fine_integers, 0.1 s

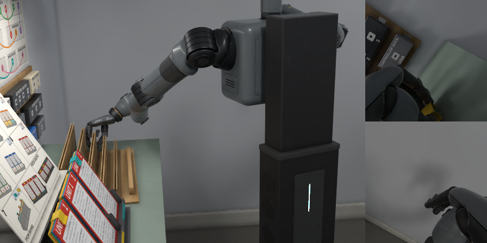R 723 -394 287, 0 0 -100, 91 -42 0, 96, tips 17 -13 122, 29 106 123, 6 107 125, -18 107 121. L 641 453 28, -19 35 -92, -34 -90 -28, 13, tips 17 -31 123, 25 -61 124, 6 -61 124, -13 -40 61. Base. Camera -1322 867 689, 89 -36 -28, -39 -92 -4
72297,-39436,28686,-26454,-16918,42,9600,1685,-1271,12193,2906,10597,12349,560,10701,12461,-1797,10680,12108,64082,45342,2835,-27579,4379,3527,1296,1663,-3141,12277,2481,-6122,12377,560,-6053,12414,-1324,-4043,6122,0,0,0

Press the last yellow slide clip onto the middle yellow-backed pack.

72299,-39418,28692,-26455,-16920,42,9600,1682,-1267,12195,2905,10594,12350,560,10697,12462,-1797,10676,12109,64067,45367,3690,-27579,4380,3521,0,2080,-6358,10810,2382,-4556,11756,560,-4500,11635,-1320,-4044,6013,1,0,5
